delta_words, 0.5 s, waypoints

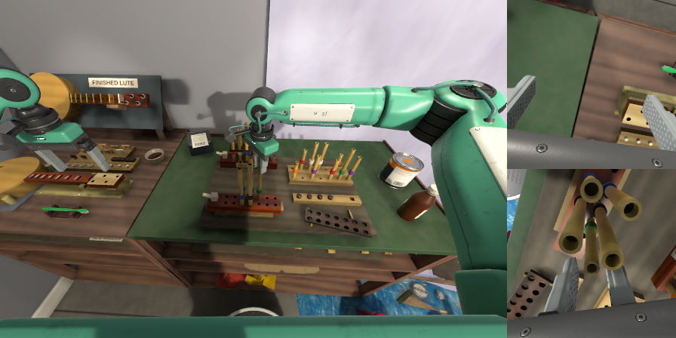R 22 391 414, 0 100 1, -53 -1 85, 27. L -468 322 341, 0 100 0, -100 0 -1, 110. Base. Camera 1523, 0 70 72, 100 0 0

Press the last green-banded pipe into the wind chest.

R right 52 up 26 away 15 ccw 2 L right 0 tipaway 0 B500500500
